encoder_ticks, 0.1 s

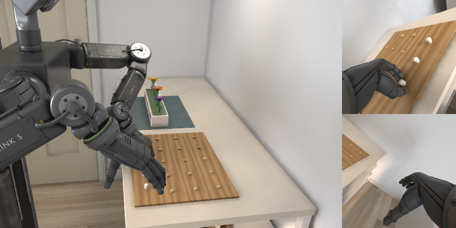R joints -66 72 93 126 88 -81 17, 360 -441 286, 0 0 -100, 100 0 0, 81, tips 13 -10 103, 18 89 104, 3 90 105, -11 90 102, -24 88 86. L joints 88 26 -125 131 25 -74 111, 375 35 20, 0 0 -100, -97 26 1, 23, tips 13 -21 104, 20 -57 106, 5 -57 106, -8 -34 55, -18 -33 50. Torso joints 721. Base. Camera 376 -924 661, 9 90 -42, 100 -8 4
1301,2863,3110,3476,3052,1130,2247,81,13,-10,103,18,89,104,3,90,105,-11,90,102,-24,88,86,3053,2340,623,3539,2335,1204,3309,23,13,-21,104,20,-57,106,5,-57,106,-8,-34,55,-18,-33,50,721,0,0,2048

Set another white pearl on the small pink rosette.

1301,2863,3111,3476,3052,1130,2247,81,13,-10,103,18,89,104,3,90,105,-11,90,102,-24,88,86,3053,2341,623,3539,2335,1204,3309,15,13,-26,104,20,-51,106,5,-51,106,-8,-34,55,-18,-33,49,721,0,0,2048
